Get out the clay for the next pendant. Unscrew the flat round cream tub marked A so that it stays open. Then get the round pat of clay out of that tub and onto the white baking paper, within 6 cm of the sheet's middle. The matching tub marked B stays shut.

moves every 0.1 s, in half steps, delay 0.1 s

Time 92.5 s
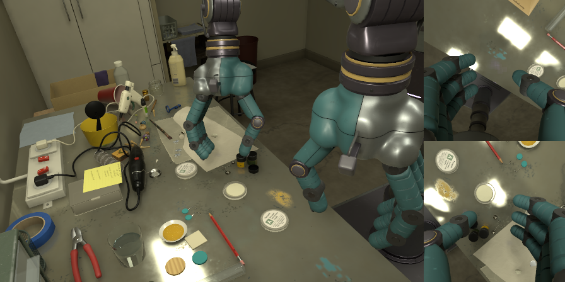C533 R497625430497596473401501514073t500448732i537550735m500550735r463550735e534434457 L549605353500600499414500552076t500554732i537450735m500449735r463450734e557513463

R514516446526476499500e581544335
R514518452528476501500e598560329
R513522460529476503500e600572345
R514530464523480503500
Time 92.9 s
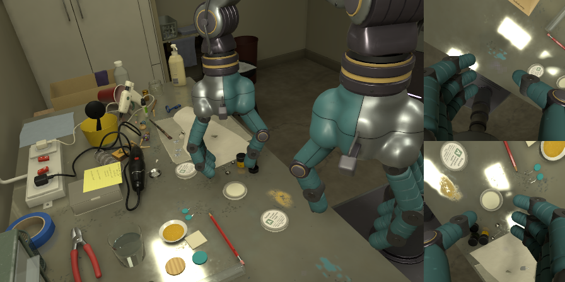C533 R500630421501600492400501497073t500448732i537550735m500550735r463550735e553444425 L549605352500600499414500552076t500554732i537450735m500449735r463450734e557513464

R513536470517486504500
R508526483
R505508493502498502500
hold
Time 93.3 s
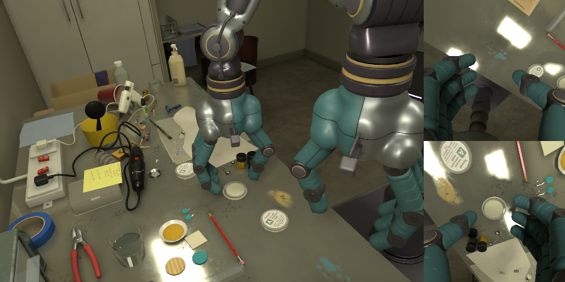C533 R501635417500600500400500490073t500448732i537550735m500550735r463550735e561453414 L549606352500600500414500552076t500554732i537450735m500449735r463450734e557513463

R502496504
hold
hold
hold
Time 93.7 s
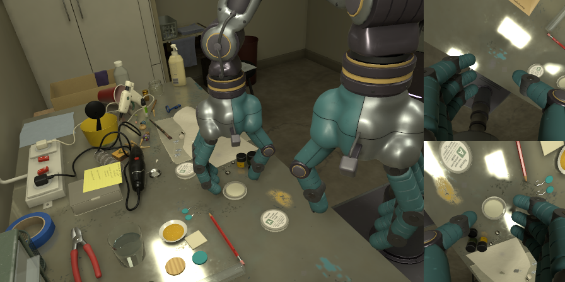C533 R501635417500600500400500490073t500448732i537550735m500550735r463550735e561453414 L549605352500600500414500552076t500554732i537450735m500449735r463450734e557513463

R501498506
hold
hold
hold
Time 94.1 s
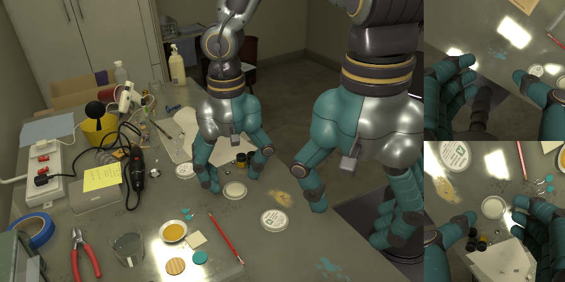C533 R501635418500600500400500490073t500448732i537550735m500550735r463550735e560453414 L549605352500600500414500552076t500554732i537450735m500449735r463450734e557513463

R502514500500500502500t500501500i500499500r500499500
R502532500500498504500t500504500i500498500m500498500r500498500
R502538500500498504500t500502500
R500530498498500504500t500503500r500498500
